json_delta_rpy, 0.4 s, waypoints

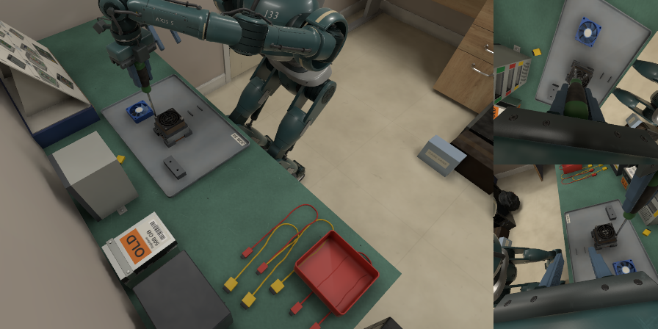R 415 -78 231, 0 70 -71, 100 0 1, 47. L 558 15 226, 1 0 -100, -98 -21 -1, 29. Base. Camera 769 726 778, -36 -45 -82, -77 64 -1

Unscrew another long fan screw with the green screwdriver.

{"right": {"position": {"x": -0.2, "y": 0.0, "z": -0.1}}, "left": {"position": {"x": 1.0, "y": -0.5, "z": 0.9}, "rotation": {"roll": 0.3, "pitch": -0.2, "yaw": -55.3}, "grip": 0.00}, "base": {"forward": -0.2, "left": -0.1, "turn_left": 0.0}}
